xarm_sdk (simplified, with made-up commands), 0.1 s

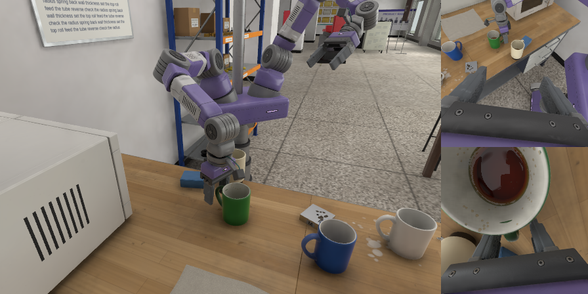R 524 -336 44, -10 -4 -99, 40 -92 0, 50. L 422 87 385, 7 -77 -63, -100 -2 -8, 94. Camera 1128 -570 522, -83 34 -44, 38 92 0
right.set_servo_cartesian([524.4, -335.7, 44.3, 180.0, 6.4, 23.4])
right.set_gripper_position(455)
left.set_servo_cartesian([421.7, 86.9, 384.8, -172.9, -50.5, -94.3])
left.set_gripper_position(850)

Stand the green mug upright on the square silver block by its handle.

right.set_servo_cartesian([527.6, -334.4, 46.3, 180.4, -7.6, 23.4])
left.set_servo_cartesian([421.4, 86.9, 384.8, -172.8, -50.5, -94.4])
